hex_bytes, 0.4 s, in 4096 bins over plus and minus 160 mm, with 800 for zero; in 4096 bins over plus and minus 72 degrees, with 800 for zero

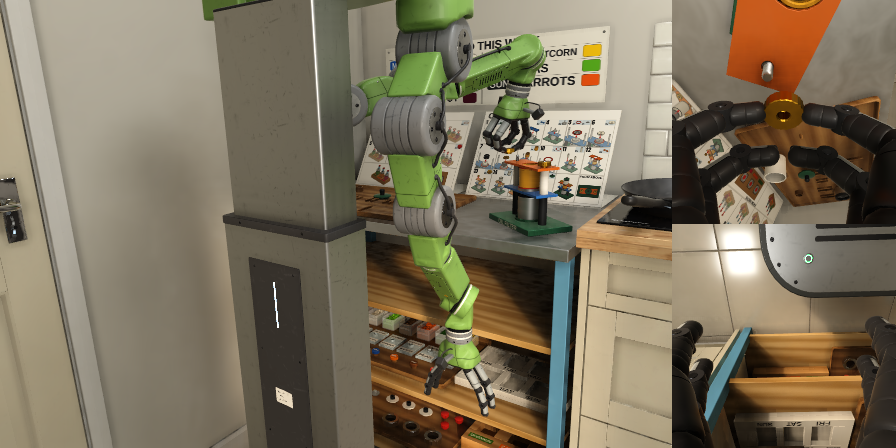R 250 733 1132, 0 100 0, -76 0 64, 126, tips 18 -74 147, 18 74 147, -18 74 147, -18 -74 147. L 436 199 1446, -15 97 21, -86 -2 -52, 24, tips 18 19 131, 18 -21 131, -18 -11 127, -18 11 127. Base. Camera 1247, -1 25 97, 100 6 0

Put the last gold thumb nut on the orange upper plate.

8008008008008008000008008008008008008008008008008008008008CD763781820805881ED7800800800800800800800800800800800800800800800
